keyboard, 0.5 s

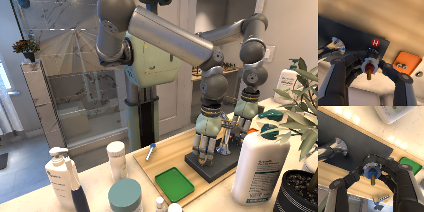R 156 385 462, -1 100 -1, -47 -1 -88, 40, tips 0 -26 144, 23 22 145, 0 32 147, -23 20 145. L 327 384 570, -1 100 0, 69 1 73, 41, tips 0 27 144, 23 -20 145, 0 -31 147, -23 -23 145. Base. Camera 467, -1 41 91, 100 1 0

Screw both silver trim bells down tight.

R> d1 s1 e59 x15 thumb 0 2 0 index 0 -2 0 middle 0 -2 -1 L> d1 f1 s2 e59 x16 thumb 0 -9 -5 index 0 6 -1 middle 0 8 -2 ring 0 6 -1
